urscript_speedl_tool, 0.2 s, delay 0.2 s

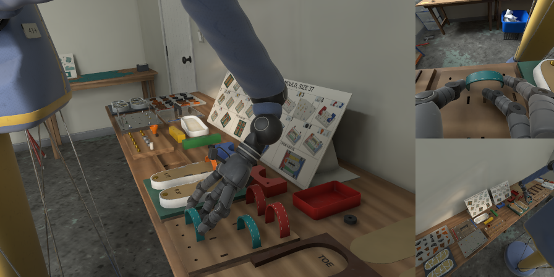R -60 446 750, -67 70 -25, -25 10 96, 54, tips 0 -50 176, 15 47 179, -15 5 177. Base. Camera 474, -3 32 95, 100 9 0

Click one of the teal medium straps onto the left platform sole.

speedl(in_tool([-0.002, 0.002, 0.000, 0.00, 0.00, 0.00]), a=5)
rq_move(190)
set_thumb([0.000, 0.000, 0.000])
set_index([0.000, 0.000, 0.000])
set_middle([0.000, 0.000, 0.000])
set_base([0.000, 0.000, 0.00])
